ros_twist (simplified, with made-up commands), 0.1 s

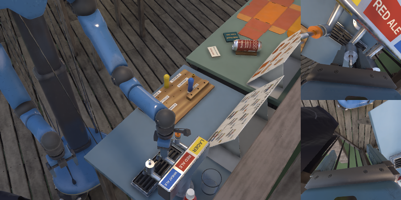R 479 -165 150, 0 0 -100, 0 100 0, 94. L 692 232 229, 0 0 -100, 71 -71 0, 37. Base. Camera 1244 -154 1341, -56 33 -76, 54 84 -4

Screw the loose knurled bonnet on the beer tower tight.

right_twist: {linear: {x: 0.000, y: 0.000, z: 0.000}, angular: {x: 0.00, y: 0.00, z: 0.00}}
right_gripper: {position: 0.094}
left_twist: {linear: {x: 0.000, y: 0.000, z: 0.000}, angular: {x: 0.00, y: 0.00, z: 0.00}}
left_gripper: {position: 0.048}
cmd_vel: {linear: {x: 0.000, y: 0.000}, angular: {z: 0.00}}
